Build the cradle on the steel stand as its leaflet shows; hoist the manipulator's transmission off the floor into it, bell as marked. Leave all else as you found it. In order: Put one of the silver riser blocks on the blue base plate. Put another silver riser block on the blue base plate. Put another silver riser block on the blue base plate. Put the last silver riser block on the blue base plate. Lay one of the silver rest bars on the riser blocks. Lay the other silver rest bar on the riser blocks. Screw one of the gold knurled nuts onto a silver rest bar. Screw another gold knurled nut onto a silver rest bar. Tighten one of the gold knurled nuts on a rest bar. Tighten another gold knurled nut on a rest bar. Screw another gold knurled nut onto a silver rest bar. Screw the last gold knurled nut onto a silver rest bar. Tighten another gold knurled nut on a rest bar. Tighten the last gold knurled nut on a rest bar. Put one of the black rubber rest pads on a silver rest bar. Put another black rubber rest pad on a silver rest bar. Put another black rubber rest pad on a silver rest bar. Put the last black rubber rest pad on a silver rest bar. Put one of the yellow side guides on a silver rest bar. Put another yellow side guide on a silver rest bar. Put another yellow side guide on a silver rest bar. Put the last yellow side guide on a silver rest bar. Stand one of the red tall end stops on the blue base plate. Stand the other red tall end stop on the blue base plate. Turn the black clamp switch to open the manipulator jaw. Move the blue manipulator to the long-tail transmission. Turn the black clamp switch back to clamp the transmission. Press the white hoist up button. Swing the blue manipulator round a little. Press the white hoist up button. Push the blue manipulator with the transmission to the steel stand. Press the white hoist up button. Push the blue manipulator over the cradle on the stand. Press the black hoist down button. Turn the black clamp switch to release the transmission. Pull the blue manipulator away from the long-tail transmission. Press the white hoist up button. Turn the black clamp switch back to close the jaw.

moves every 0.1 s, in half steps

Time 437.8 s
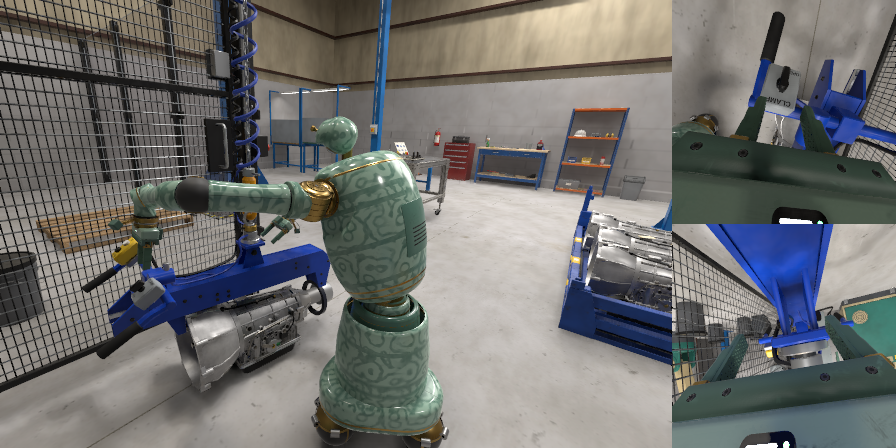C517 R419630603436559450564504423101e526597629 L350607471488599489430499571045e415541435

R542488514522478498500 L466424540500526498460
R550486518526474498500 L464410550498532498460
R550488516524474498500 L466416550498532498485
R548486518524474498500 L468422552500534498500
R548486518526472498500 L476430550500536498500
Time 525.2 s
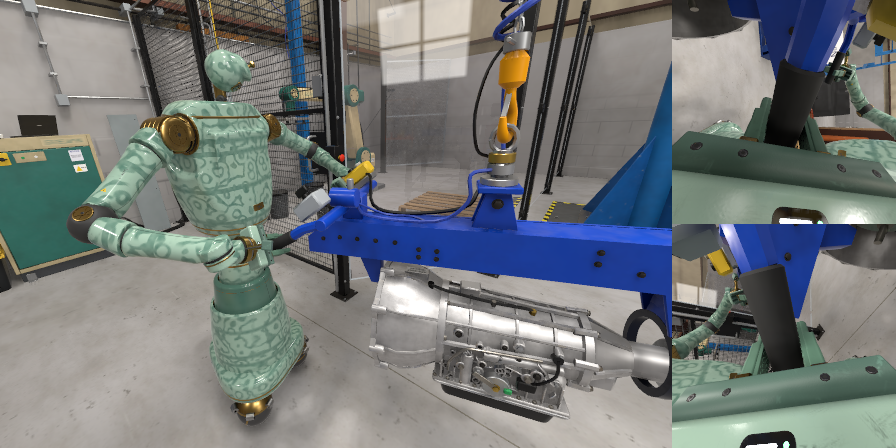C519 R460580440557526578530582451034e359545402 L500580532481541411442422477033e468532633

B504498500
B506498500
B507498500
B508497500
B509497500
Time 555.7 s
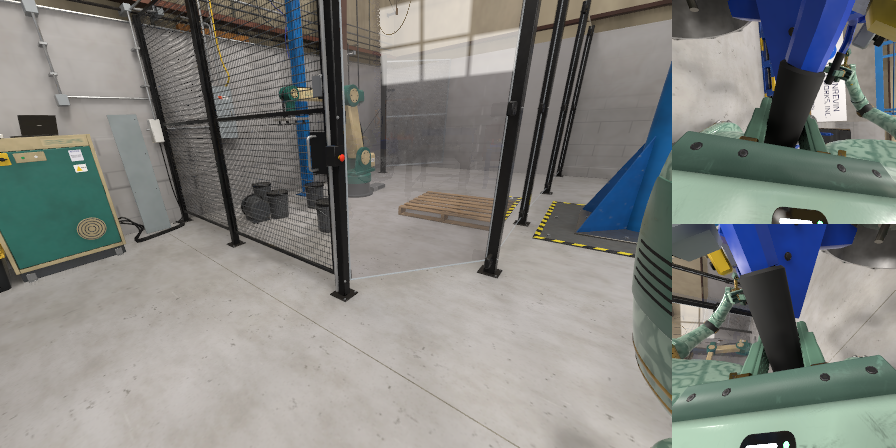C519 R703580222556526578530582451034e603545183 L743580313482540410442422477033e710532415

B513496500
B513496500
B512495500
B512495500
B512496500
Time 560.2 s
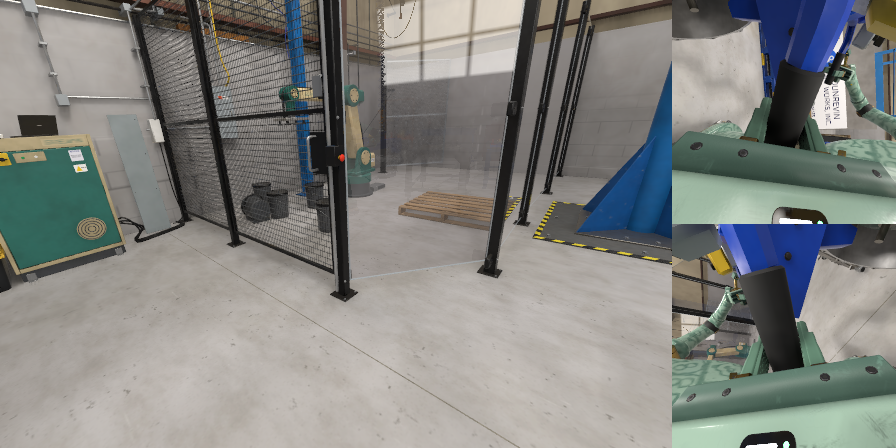C519 R737580192556526578530582451034e637545153 L777580283482540410442422477033e744532384

B503499500
B503499500
B503499500
B503499500
hold
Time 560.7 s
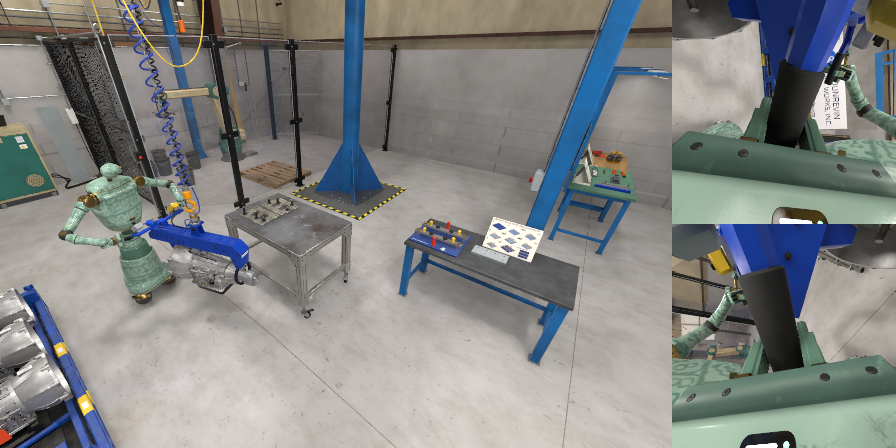C530 R058850793552526581532582452034e000815749 L094850886486540410443422474033e056802985

B502500500
hold
B501499500
hold
B501500500
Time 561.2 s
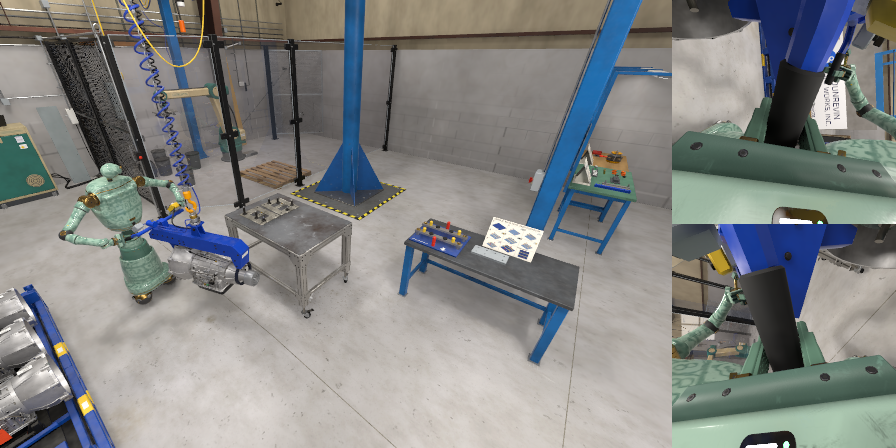C530 R058850792552526581532582452034e000815749 L095850885486540410443422474033e057802985

hold
hold
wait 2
R504500500 L504502500500500500500
B501500500
L504502500 B503499500
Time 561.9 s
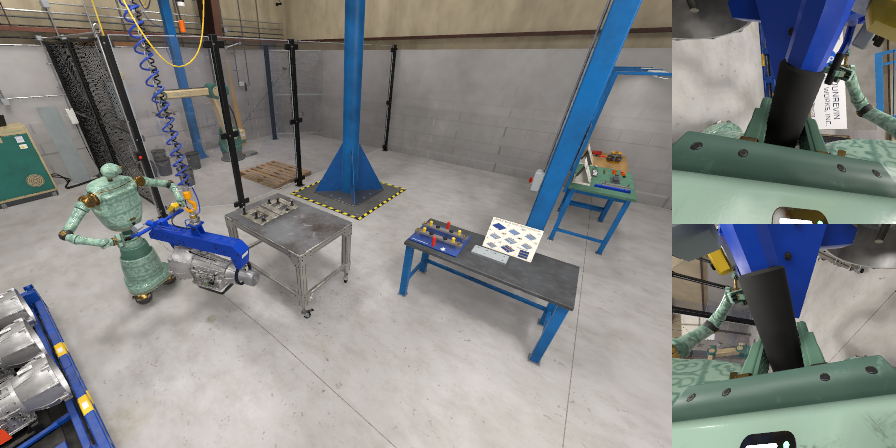C530 R058850793552526581532582452034e000815749 L094850885486540410443422474033e057802985

B504498500
B505498500
B507497500
B508497500
B508497500
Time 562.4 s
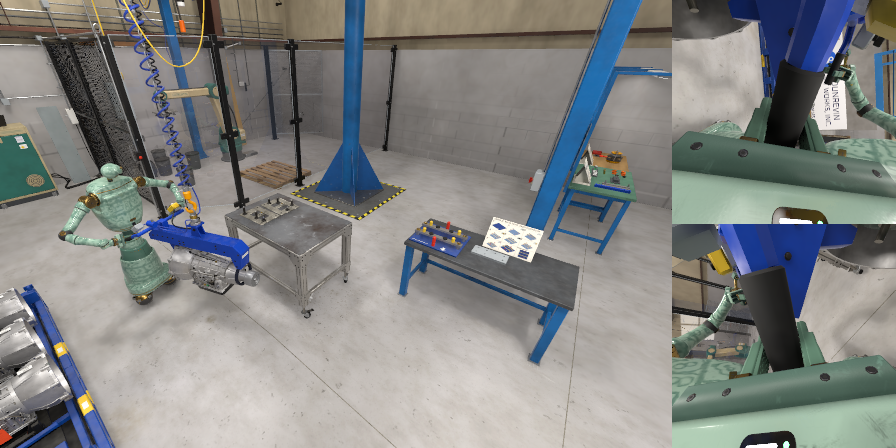C530 R060850791552527581532582452034e000815747 L096850884486540409443422474033e059802983

B509496500
B510496500
B509496501
B509496501
B509497500
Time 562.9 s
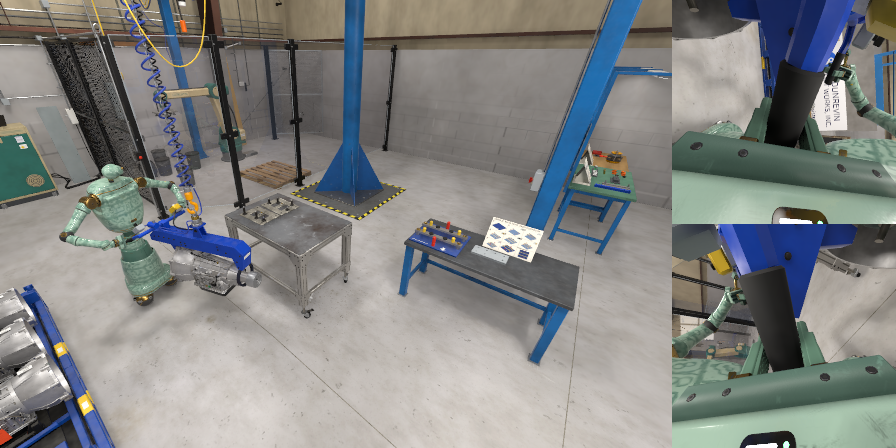C530 R065850787552527581533581452034e000815743 L101851879486540409443422475033e063803979

B508497500
B507497501
B507497501
B506497500
R508500500 B505498500
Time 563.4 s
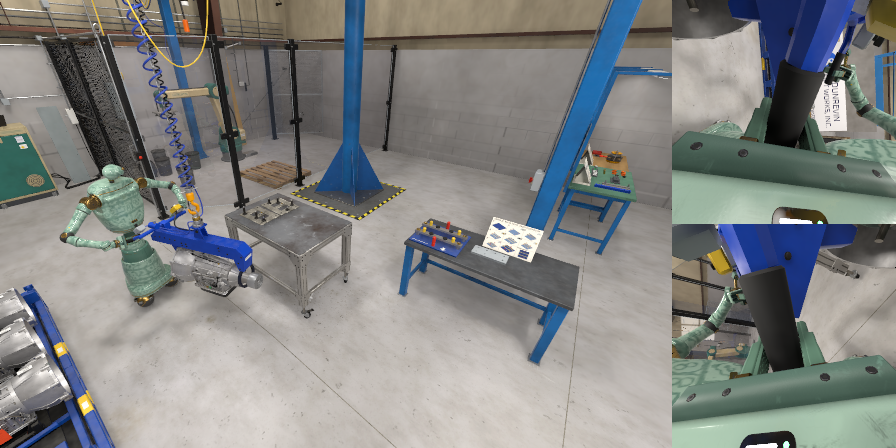C530 R068849784552527581532582452034e000815740 L104850876486540410443422474033e067802976

hold
B502499500
hold
hold
B502499501
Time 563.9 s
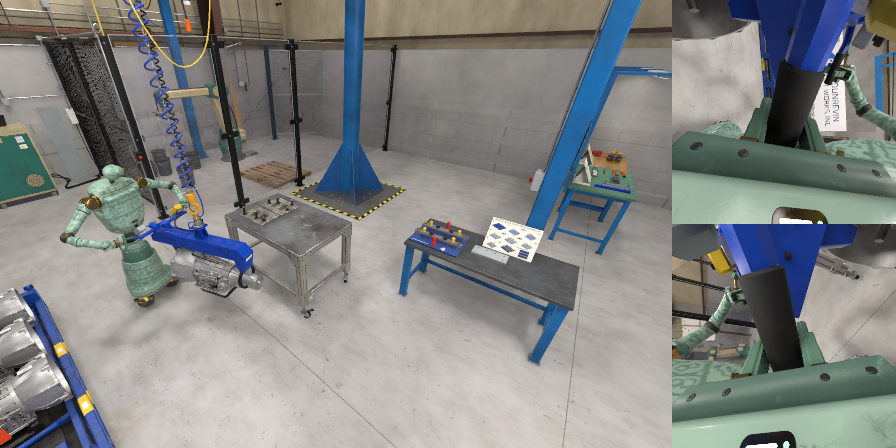C530 R070849782552527581532582453034e000814738 L106849875485540410443422474033e068802975

B504499501
B505498500
B506497500
B507497501
B508497500
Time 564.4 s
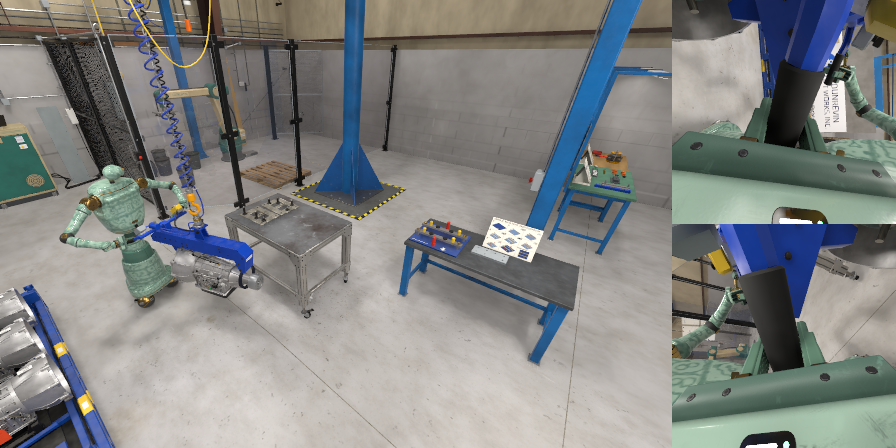C530 R071849781552527581532582453034e000814736 L107849874486540409443422474033e069802973

B509497500
B510496500
B510496500
B509496500
B509496500
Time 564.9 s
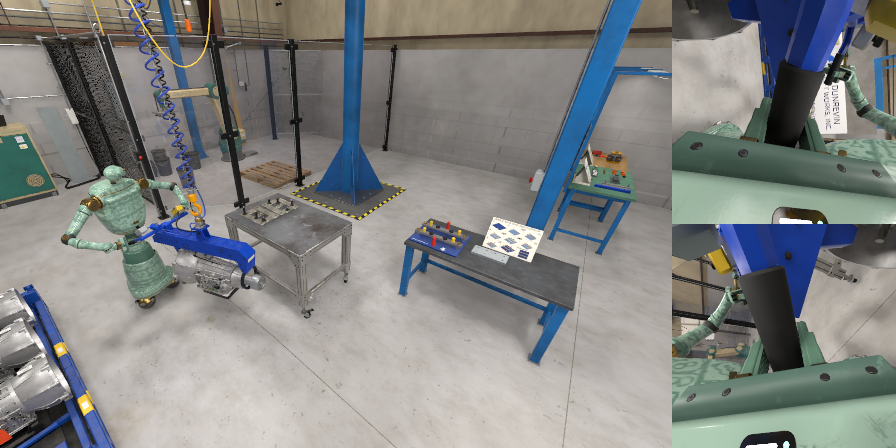C530 R076850777552527581533582452034e000815733 L112850870487540409443422474033e073802970

B509497501
B508497501
B507497500
B506498500
B504498500
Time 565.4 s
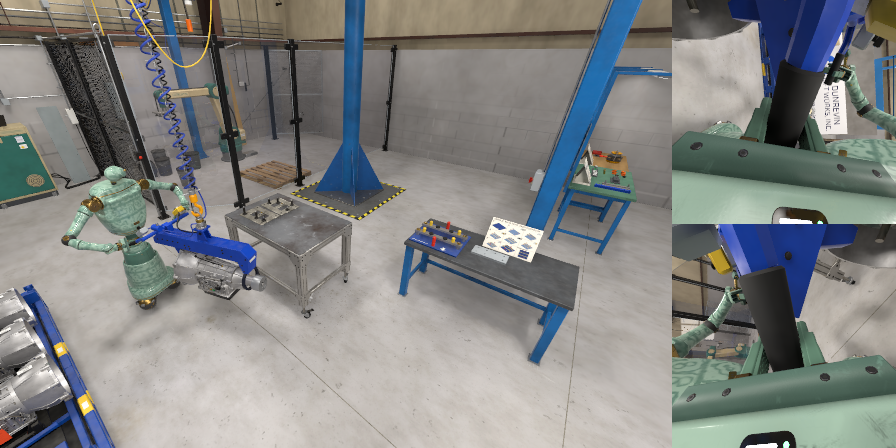C530 R079850775552527581533582452034e000815730 L115851867487540409443422474033e076803967

B503498500
hold
hold
R506502500500500500500 B501500500
B503499501
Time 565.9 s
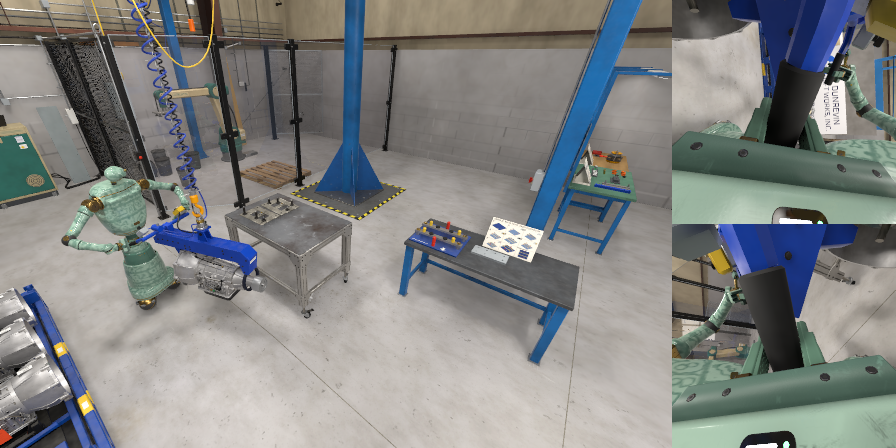C530 R080849773552527581532582453034e000814729 L116849866486540410443422474033e078802966

B504499501
B505498500
B506497500
B507497501
B508497501
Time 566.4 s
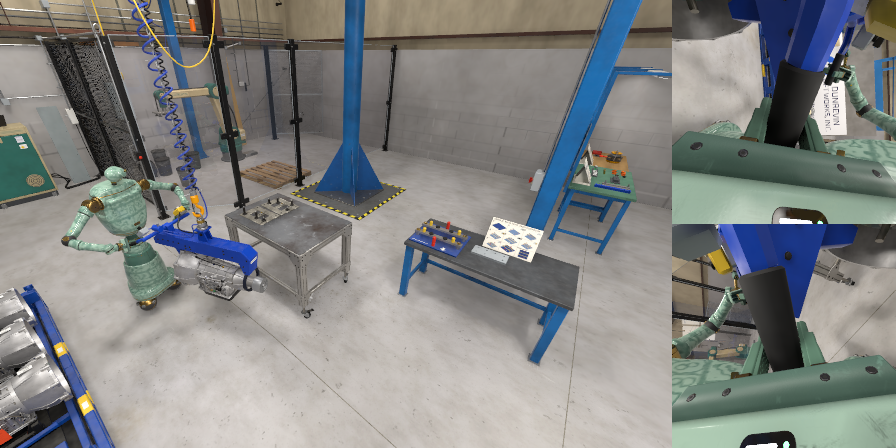C530 R082849772552527581532582453034e000814727 L118849865487540409443422474033e080802964

B509497500
B510496500
B509496500
B509496500
B509496500
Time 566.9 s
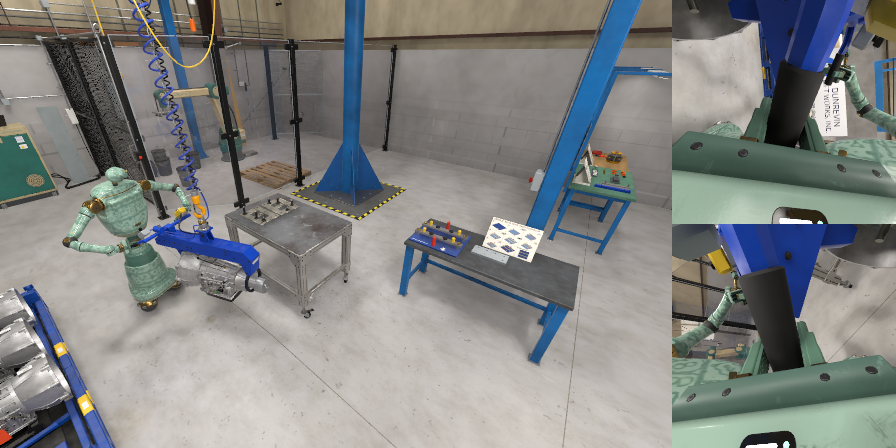C530 R086850768552527581533582452034e000815723 L122851861487540409443422474033e083803960

B508497501
B507497501
B507497500
B506498500
B504499500
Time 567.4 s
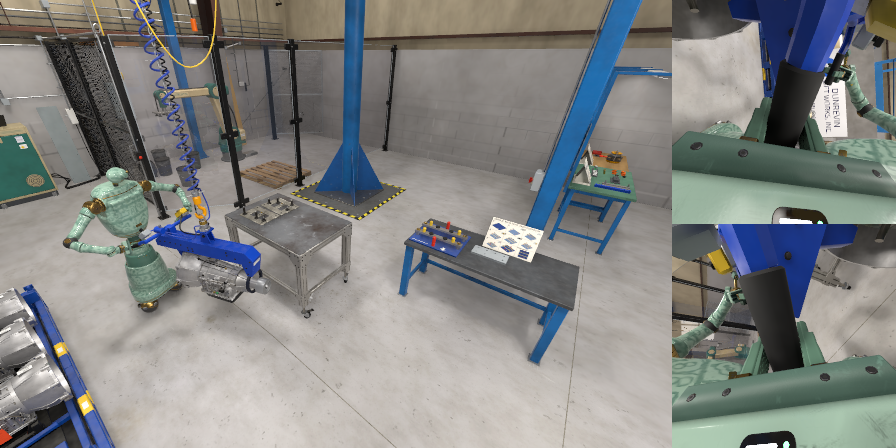C530 R089850765552527581533582452034e000815720 L125850858487540409443422474033e087802958

B503499500
hold
hold
B501499500
B503499501
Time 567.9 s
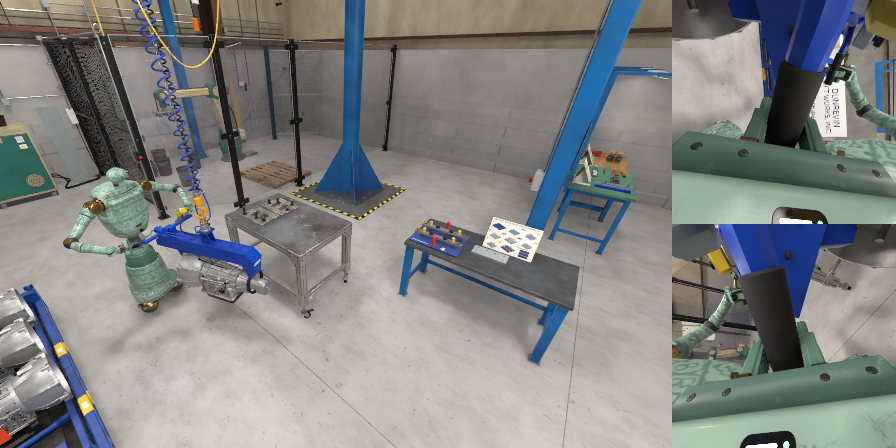C530 R091849764551527582532582453034e000814719 L127849857486540410443422474033e088802956

B504499501
B506498500
B507497500
B508496500
R514506496 B509496500
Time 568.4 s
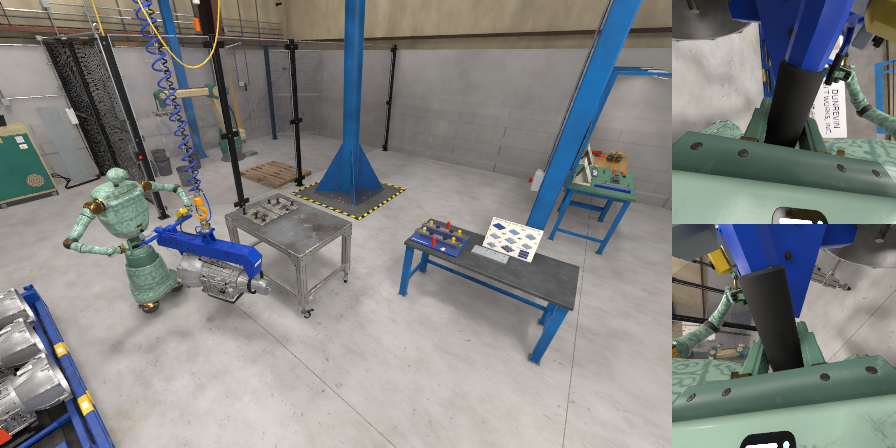C530 R093849763551527582533582453034e000814717 L128849856487540409443422474033e090802955

B509497501
B509497501
B510496500
B509496500
B508496500
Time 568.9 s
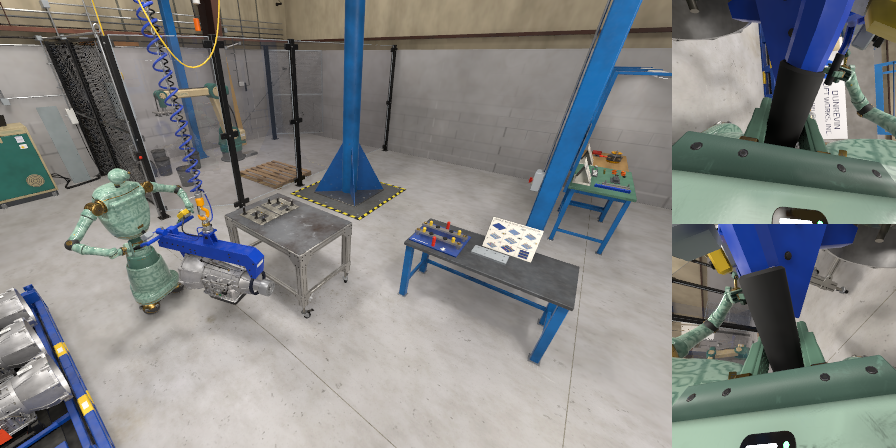C530 R098850759551527582533581452034e000815714 L133851852487540409443422474033e094803951

B508497500
B507497501
B506497501
B505498500
B504499500
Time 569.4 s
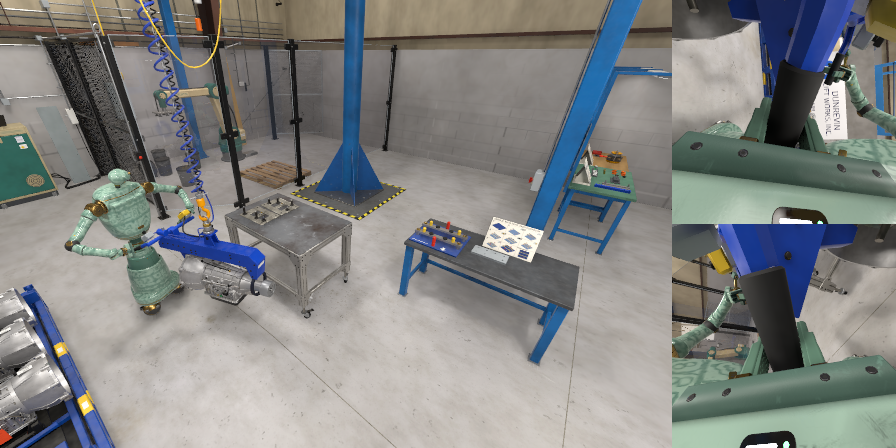C530 R100850756551527582533582453034e003815711 L135850849487540409443422474033e097802948

hold
hold
B501500500
B502499500
B503498501
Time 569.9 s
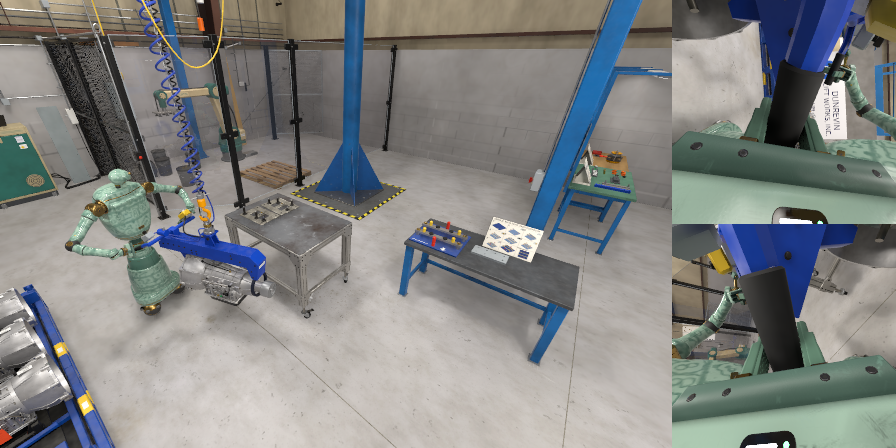C530 R102849755551527582532582453034e004814710 L137849848487540409443422473033e098802947

B505498501
B507498500
B507497500
B508496500
B509496500
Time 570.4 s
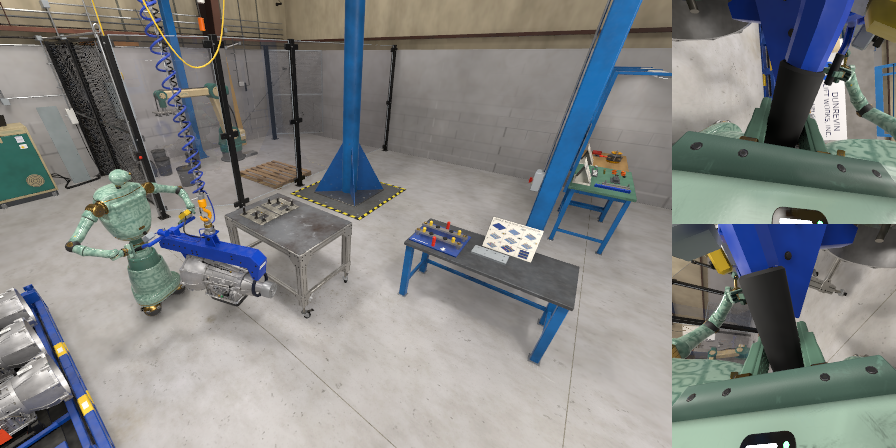C530 R104849753551527582533582453034e007815707 L139850846487540409443422473033e100802945

B509497500
B510497500
B510496501
B509496501
B508497500
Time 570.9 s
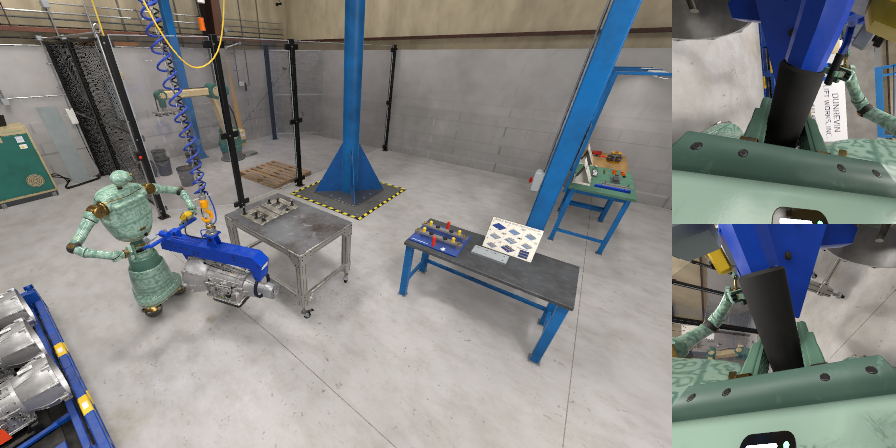C530 R109850750551527582533581453034e011815704 L144851843488540409443422474033e104803942

B507497500
B506497501
B506498501
B505498500
hold
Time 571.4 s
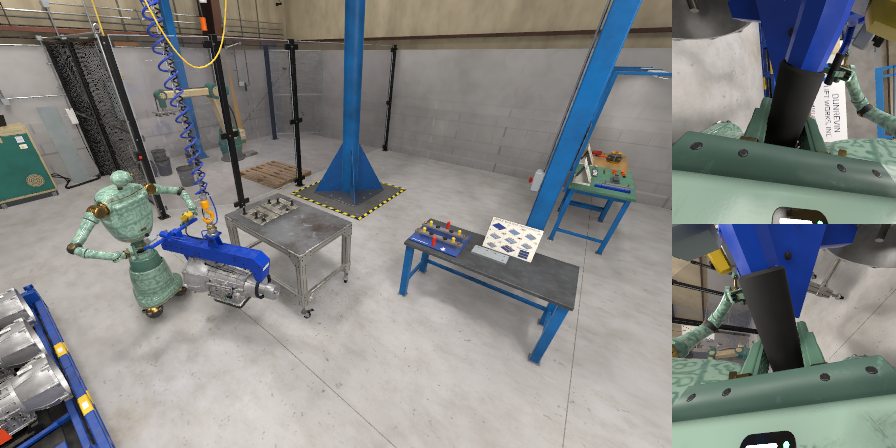C530 R111850747551527582533582453034e014815701 L146850840487540409443422473033e107802939

B501500500
hold
B502499500
B503498500
L502506502 B504498501
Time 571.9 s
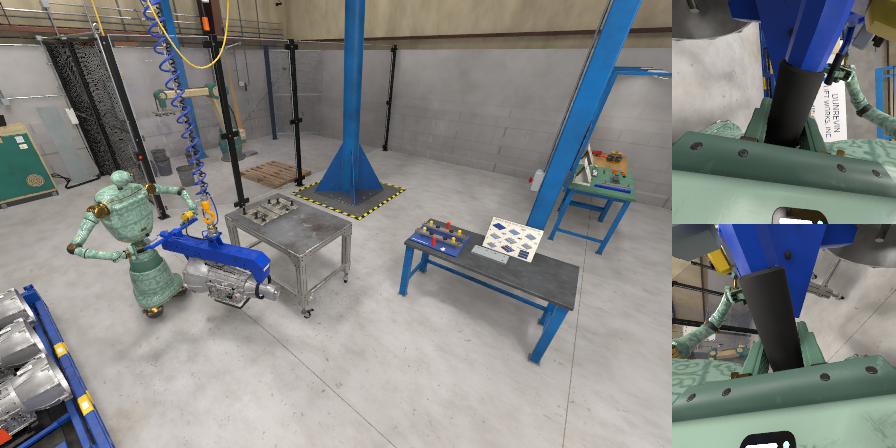C530 R112849746551527582533582453034e015814700 L147849840487540409443422473033e108802938

B505498501
B507497500
B508497500
B508497500
B509496500
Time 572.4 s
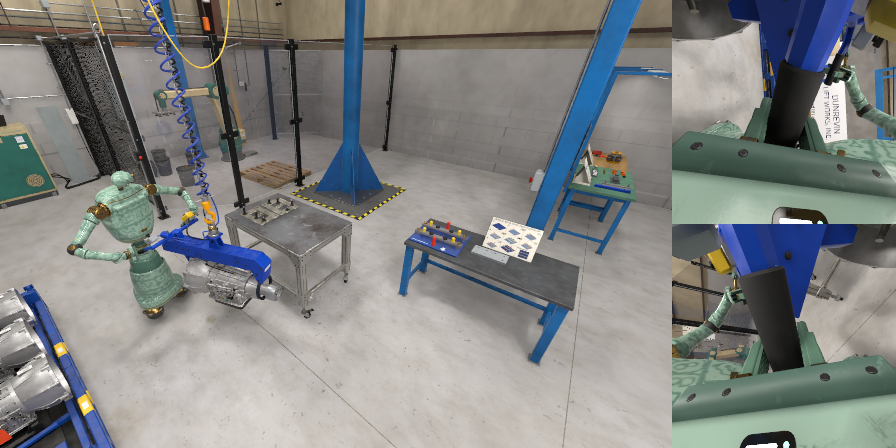C530 R115849744551527582533582453034e018815698 L150850837488540409443422473033e111802936

B510496501
B510496501
B509496500
B508497500
B508497500
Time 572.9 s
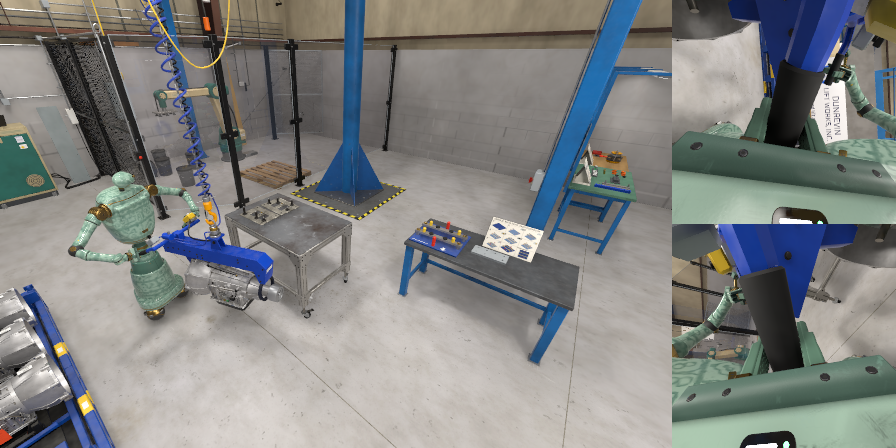C530 R120850740551527582533581453034e022815694 L154851834488540409443422474033e115803932

B508497501
B506498501
B505498500
B504498500
hold
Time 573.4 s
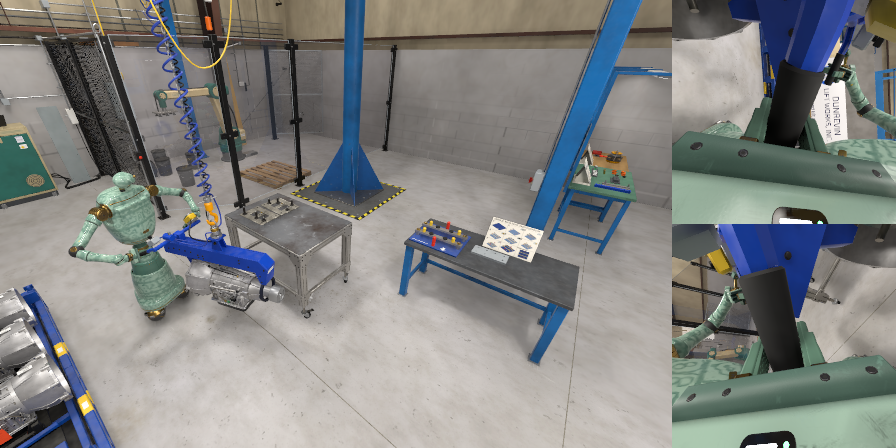C530 R122850738551527582533582453034e025815692 L157850831488540409443422473033e117802930

hold
B501500500
B502499500
B503499500
B505498501
